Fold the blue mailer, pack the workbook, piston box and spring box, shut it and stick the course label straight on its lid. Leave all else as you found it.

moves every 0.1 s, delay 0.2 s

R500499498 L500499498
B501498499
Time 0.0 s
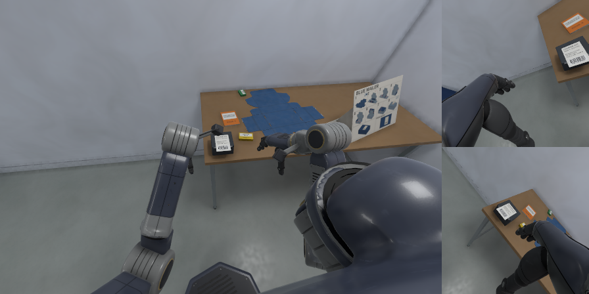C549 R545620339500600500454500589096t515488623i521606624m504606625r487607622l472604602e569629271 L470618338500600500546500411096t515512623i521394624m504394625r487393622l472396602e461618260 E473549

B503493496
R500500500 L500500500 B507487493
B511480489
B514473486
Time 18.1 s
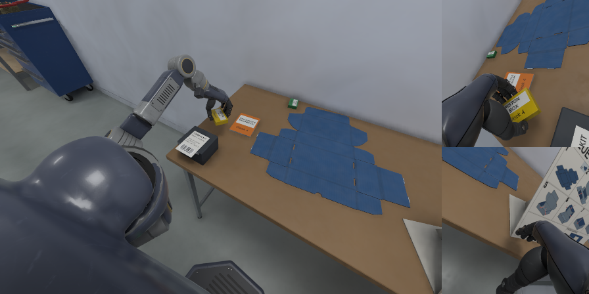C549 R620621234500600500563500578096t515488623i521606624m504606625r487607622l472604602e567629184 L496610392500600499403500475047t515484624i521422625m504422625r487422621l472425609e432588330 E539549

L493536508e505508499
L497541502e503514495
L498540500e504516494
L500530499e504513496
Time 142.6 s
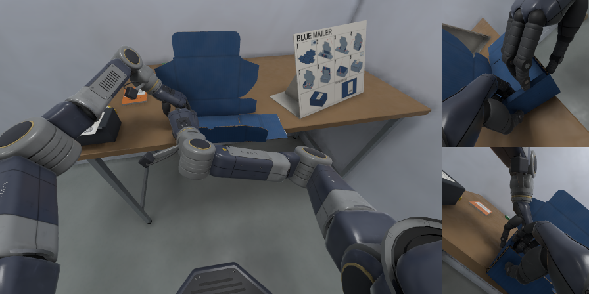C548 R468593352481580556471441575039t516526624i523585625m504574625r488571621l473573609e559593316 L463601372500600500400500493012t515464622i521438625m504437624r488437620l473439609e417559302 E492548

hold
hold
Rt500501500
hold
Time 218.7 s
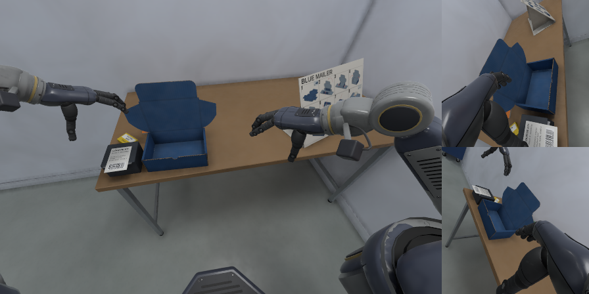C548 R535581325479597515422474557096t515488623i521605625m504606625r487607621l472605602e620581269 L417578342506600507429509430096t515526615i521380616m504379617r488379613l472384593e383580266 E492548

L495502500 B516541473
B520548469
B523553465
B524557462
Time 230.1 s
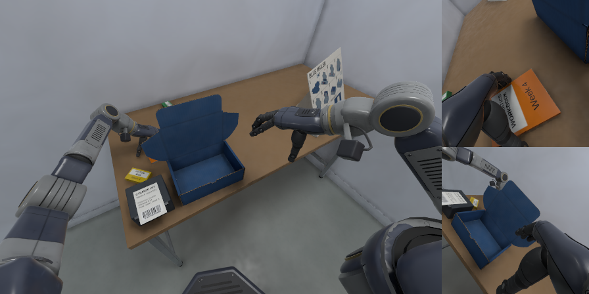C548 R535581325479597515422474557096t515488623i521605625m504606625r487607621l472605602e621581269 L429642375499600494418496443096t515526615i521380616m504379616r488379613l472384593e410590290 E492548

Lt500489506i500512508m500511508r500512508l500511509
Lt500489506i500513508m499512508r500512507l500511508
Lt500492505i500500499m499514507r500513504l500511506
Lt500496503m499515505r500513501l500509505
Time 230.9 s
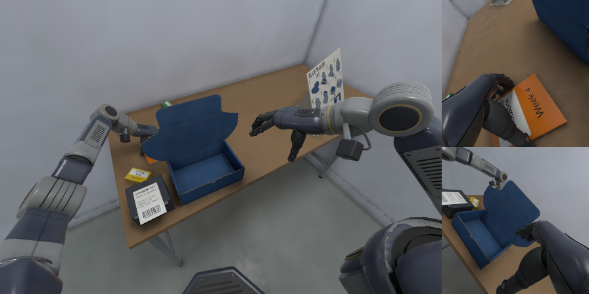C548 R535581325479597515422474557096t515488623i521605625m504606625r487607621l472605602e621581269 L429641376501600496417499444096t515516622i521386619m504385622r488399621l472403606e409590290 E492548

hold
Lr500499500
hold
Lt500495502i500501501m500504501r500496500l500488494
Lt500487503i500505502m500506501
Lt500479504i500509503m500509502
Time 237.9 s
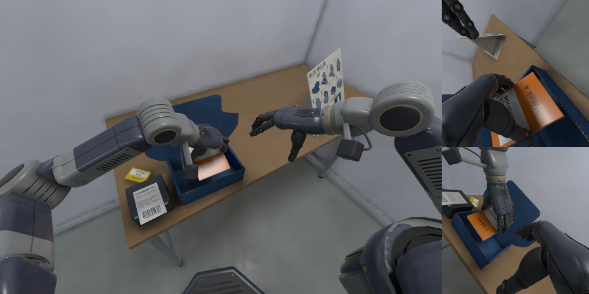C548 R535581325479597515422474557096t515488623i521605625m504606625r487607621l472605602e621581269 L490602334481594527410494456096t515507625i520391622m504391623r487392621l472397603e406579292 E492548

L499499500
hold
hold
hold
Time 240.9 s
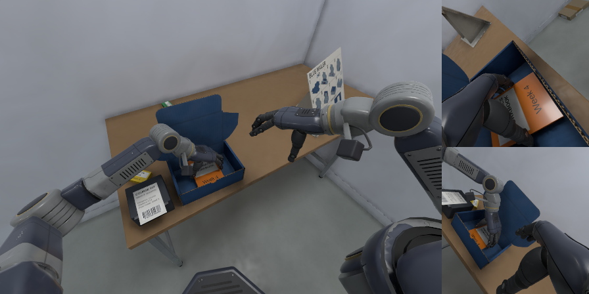C548 R535581325479597515422474557096t515488623i521605625m504606625r487607621l472605602e621581269 L487638341496600496409495458096t515507625i521391622m504391623r487392621l472397603e407596283 E492548

hold
hold
hold
hold
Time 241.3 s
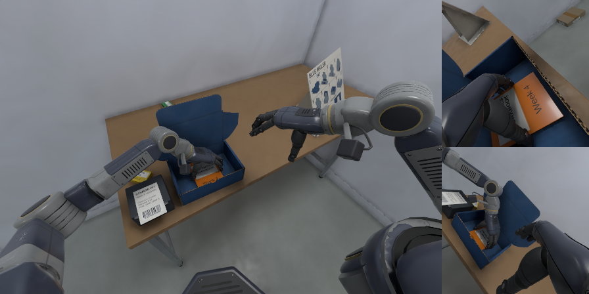C548 R535581325479597515422474557096t515488623i521605625m504606625r487607621l472605602e621581269 L487640341499600494409496458096t515507625i521391622m505391623r487392621l472397603e407598283 E492548

L500499499500500500500
Lt500478503i499510503m499502501
hold
hold
L499500499t499480503i500509503r501507502
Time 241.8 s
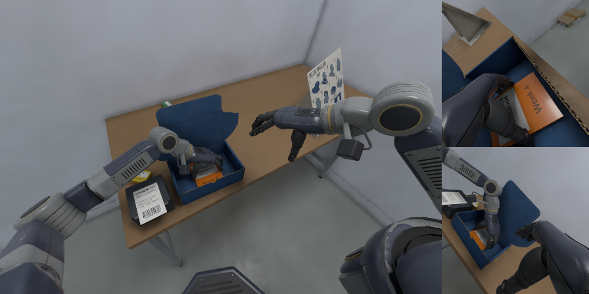C548 R535581325479597515422474557096t515488623i521605625m504606625r487607621l472605602e621581269 L487640341499600494409497458096t515507625i521391622m504391623r487392621l472397603e407598283 E492548

Lt499491502i500504502m500501501r501503501
Lt500501500i500500499m501500500r500499500
Lt500502500i500499499m500498499r500498499l500498499
Lt500502500i500497498m500497498r500497498l500496498
Lt500503499i500495497m500495497r500496497l500495497
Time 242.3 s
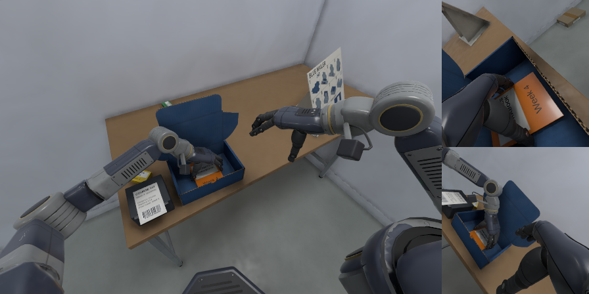C548 R535581325479597515422474557096t515488623i521605625m504606625r487607621l472605602e621581269 L487640341499600494409497458096t516509624i521390621m504390623r487391621l472396602e407598283 E492548

Lt499511495i500490493m500490493r500493495l500491494
Lt503517491i500489492m500490493r500489493l499489491
Lt499515491i500493495m500494496r500492495l500492494
Lt498509494i500499500r500495496l500496496
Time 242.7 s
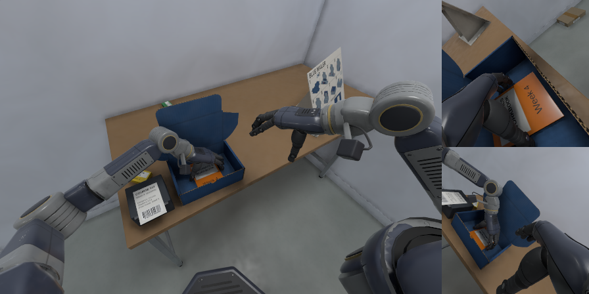C548 R535581325479597515422474557096t515488623i521605625m504606625r487607621l472605602e621581269 L487640341499600494409496458096t517522618i521379614m504379616r487381614l472386595e407598283 E492548

Lt498503498l500497497
Lt499501499
hold
Li501500500
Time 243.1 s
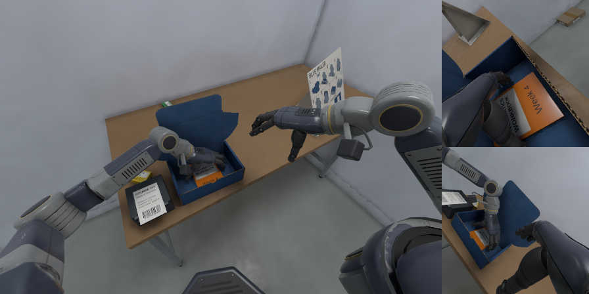C548 R535581325479597515422474557096t515488623i521605625m504606625r487607621l472605602e621581269 L487640341499600494409496458096t515527614i521380615m504379615r487378612l472383592e407598283 E492548

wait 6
L500478500499500501500
L500456500
L500448499e497473515
L497450497t501497503i500503503m500504503r500503503l500503503e495472512
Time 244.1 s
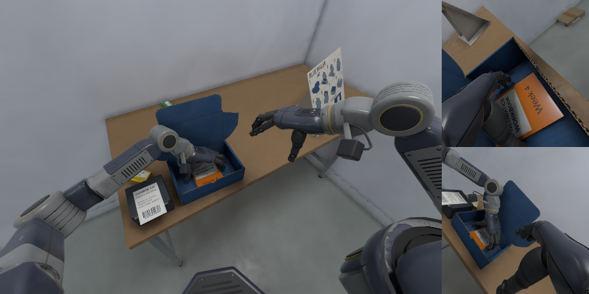C548 R535581325479597515422474557096t515488623i521605625m504606625r487607621l472605602e621581269 L487630342498600493409495458096t514527614i521380615m504379615r487378612l472383592e407594286 E492548

L486458487t501488508i500511508m500511508r500511508l500510508e488482500
L475468475i500512508m500512508l500510508e479492486
L467478468t500491505i500515508m500512507r500513507l500511508e474499477
L464485465t500490504i500516504m500513503r500513503l500510506e472503470
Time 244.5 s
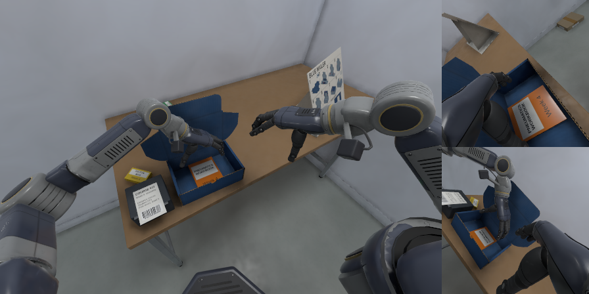C548 R535581325479597515422474557096t515488623i521605625m504606625r487607621l472605602e621581269 L483613338498600493409495458096t515521619i521385620m504385621r487385617l472389597e401585285 E492548

L463490465500498500500t500486503m500512501r500512502l501509505
L463493467500495500500t500494502i499500500m500501500r500506500l501504502
L463496471500489500500t500488502i500502500m500502500r500504500l500503502
L464498474501484500500t500499500i500501500l500498499
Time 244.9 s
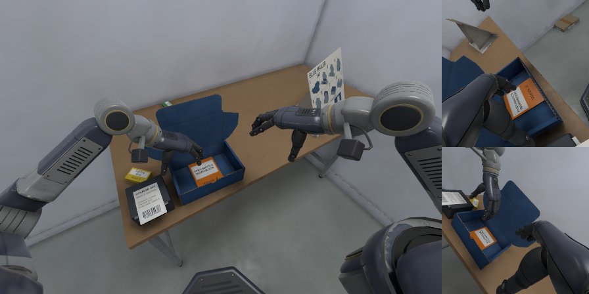C548 R535581325479597515422474557096t515488623i521605625m504606625r487607621l472605602e621581269 L468607323498600494411496456089t515506624i521403626m504401625r487400622l472401605e389588270 E492548

L464499475502482500500t500491501i500507500m500505500l500502501e484509452
L464499476502482500500t500487501i500507501m500506500e488508450
L465500477502482500500t499500500i500499500m500501500e494510451
L467501480502482500500t500495500i500503500m500503500
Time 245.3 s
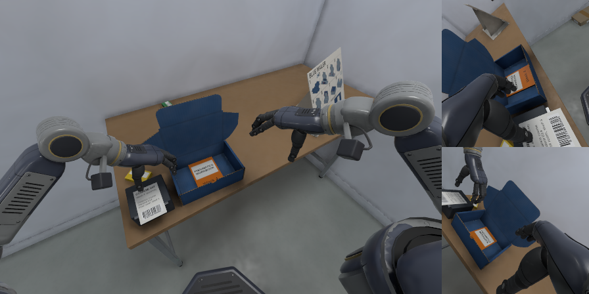C548 R535580325479597515422474557096t515488623i521605625m504606625r487607621l472605602e621581269 L452606312500600497424498435081t515500625i521405626m504402625r487403621l473403606e383593248 E492548

L468502491501482500500t500509498i500496499m500499500
L469503504501483500500
L474506524501485501500
L479508540500487501500
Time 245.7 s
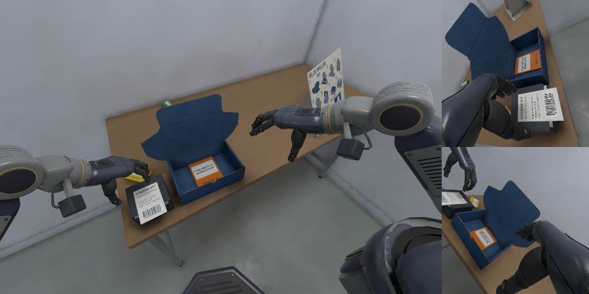C548 R535580325479597515422474557096t515488623i521605625m504606625r487607621l472605602e621581270 L435607307501600500448500415080t515500625i521405626m504404625r487403621l473405607e384597232 E492548

L483508547500488500500e498492528
L485508548500489500500e498491529
L486508548501490501500e501492532
L488507545501490501500e503493531
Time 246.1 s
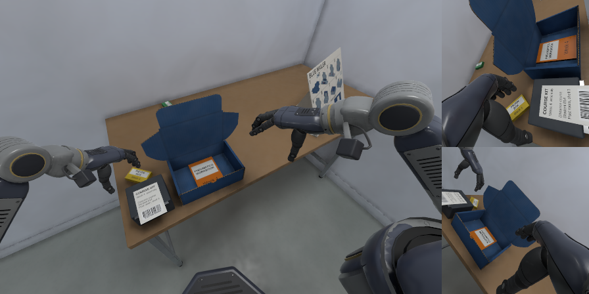C548 R535581325479597515422474557096t515488623i521605625m504606625r487607621l472605602e621581269 L427610324501600500463500407084t515503624i521404625m504404625r487403621l473405607e383595242 E492548

L493504528
L498501509501498500500
hold
hold
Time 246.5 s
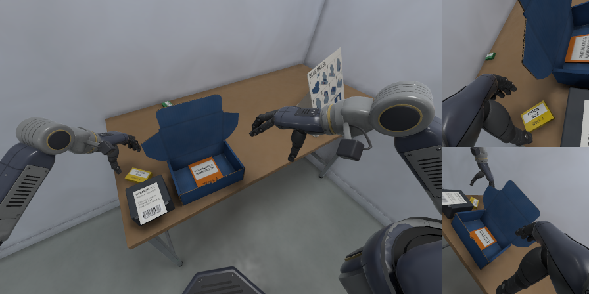C548 R535581325479597515422474557096t515488623i521605625m504606625r487607621l472605602e621581269 L423613339500600499474499404084t515503624i521404625m504404625r487403621l473405607e384593250 E492548

hold
hold
hold
L501500499
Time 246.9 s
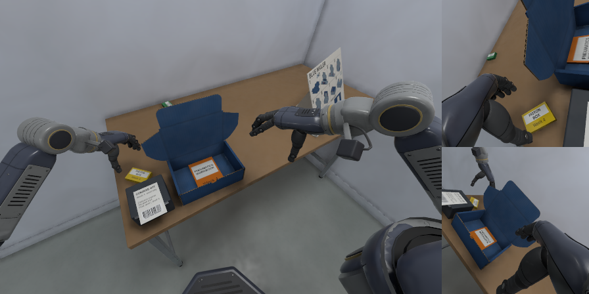C548 R535581325479597515422474557096t515488623i521605625m504606625r487607621l472605602e621581269 L423613339500600500474500403084t515503624i521404625m504404625r487403621l473405607e384594251 E492548

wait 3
L500499499
hold
Lt500503500i500497500m500498500
Lt500506500i500493500m500495501r500497500l499496498
Lt500508499i500493499m500492500r500495500l499494497
Lt500506499m500492500r500494500l499492496
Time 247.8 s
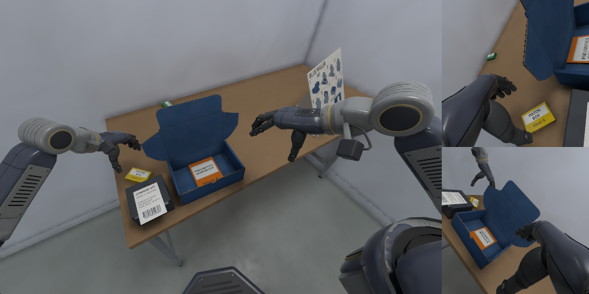C548 R535581325479597515422474557096t515488623i521605625m504606625r487607621l472605602e621581269 L423613339500600500474500403090t515506624i521400625m504402625r487402622l473405607e384594251 E492548

Li500497499r500495500l499492496
Lr500495500
Ll500496498
hold
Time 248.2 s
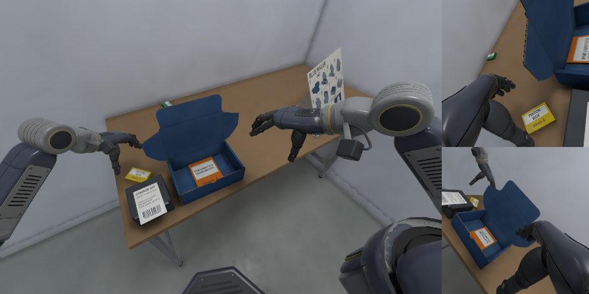C548 R535581325479597515422474557096t515488623i521605625m504606625r487607621l472605602e621581269 L423613339500600500474500403096t515512623i521395624m504394625r487396622l472398604e384594251 E492548

hold
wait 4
L501516499t500499500i500503501m500502500r500502500l500501501
L501533499t500491501i500509501m500510500r500510500l500507504
L500539499m500512500r500512500l500509504e509520488
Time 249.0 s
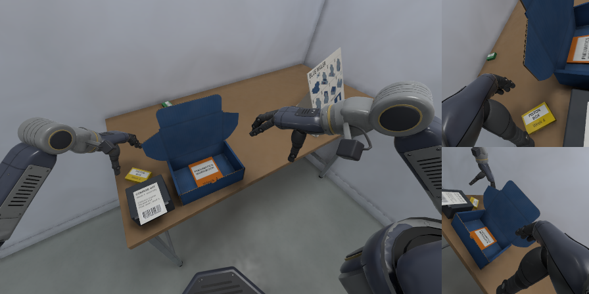C548 R535581325479597515422474557096t515488623i521605625m504606625r487607621l472605602e621581269 L423616339500600500474500403096t515512623i521395624m504394625r487393622l472396602e385595250 E492548

L500538499t500492501i500506500m500511500r500511500l500508504e509517488
L500535499t500494500i500505500m500505500r500505500l500502501e509516490
L500531499t500496501i500503501m499500500l500502501
L500523499t500491501i500505501m500501500
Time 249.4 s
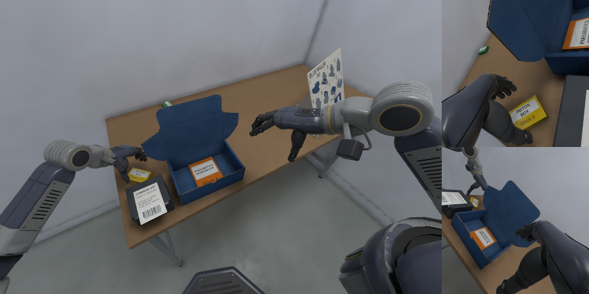C548 R535581325479597515422474557096t515488623i521605625m504606625r487607621l472605602e621581269 L423633339500600500474500403081t515501624i521405625m504407625r487406622l472404607e389604245 E492548

L500515499t500498500i500502500
L500507499t500494500i500504500m500503500
L500501499t500491500i500505500m500503500
Lt500503500i500498500m499500500
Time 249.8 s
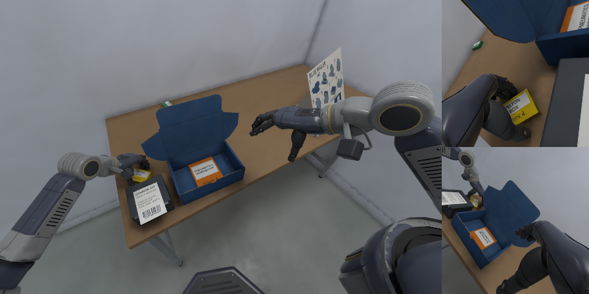C548 R535580325479597515422474557096t515488623i521605625m504606625r487607621l472605602e621581269 L423640339500600500474500403070t515495625i521410626m504408625r487407622l472406608e391607243 E492548

Lt500497500i500505500m500508500r500508500l500513502
Lt500493499i500509499m500512500r500512500l500516502
Lt500492499i500509499m500512500r500512500l500514501
Lt500492500i500511500m500512500r500512500l500504500
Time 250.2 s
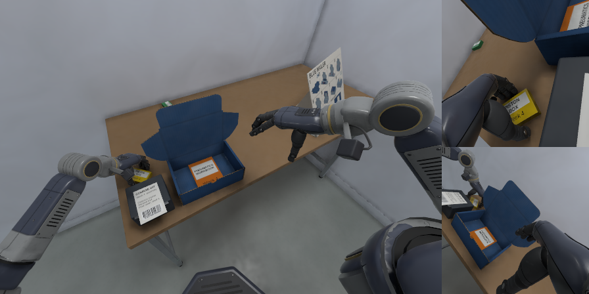C548 R535581325479597515422474557096t515488623i521605625m504606625r487607621l472605602e621581269 L423640339500600500474500403061t515491625i521415626m504415625r487413622l472418610e391607243 E492548

Lt500492500i500505500m500505500r500505500l500503500
Lt500502500i500505500m501500500r500505500
Lt500496499i500501499m500500499r500501500
Lt500490498i500503499m500502499
Lt501484498i500505499m500504499r500501500
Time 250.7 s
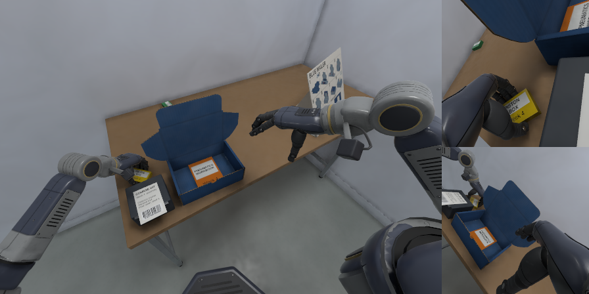C548 R535581325479597515422474557096t515488623i521605625m504606625r487607621l472605602e621581269 L423640339500600500474500403050t515487625i521423625m504422626r487423622l472424610e391607243 E492548

hold
Lt500486498i500508499m500506499l501503500
Lr501503499
hold
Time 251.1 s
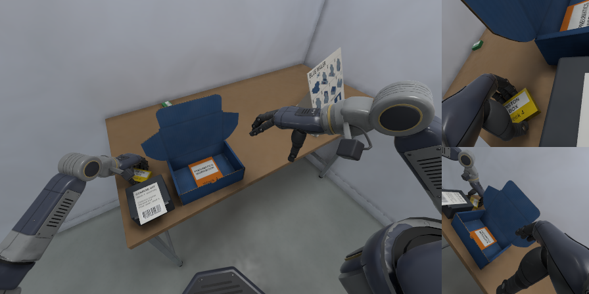C548 R535580325479597515422474557096t515488623i521605625m504606625r487607621l472605602e621581269 L423640339500600500474500403047t516485624i521423625m504423625r488423621l473427610e391607242 E492548

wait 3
L499499499
hold
hold
Lr500501500
hold
hold
L500492499
L500485499
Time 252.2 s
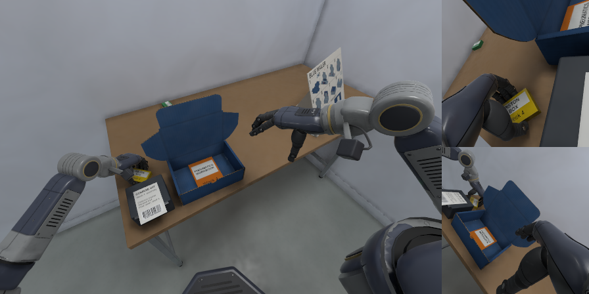C548 R535581325479597515422474557096t515488623i521605625m504606625r487607621l472605602e621581269 L423640339500600500474500403047t516485624i521423625m504423625r488423621l473427610e391607242 E492548

L501479499
L501475499
L500466499t499486498e489482510
L500459499e487477513
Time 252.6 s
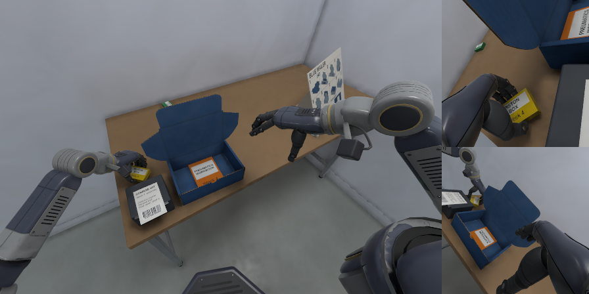C548 R535581325479597515422474557096t515488623i521605625m504606625r487607621l472605602e621581269 L423633339500600500474500403047t516485624i521423625m504423625r488423621l473427610e389604245 E492548

L500456499e489476515
L500459499e491478514
L500474499
hold
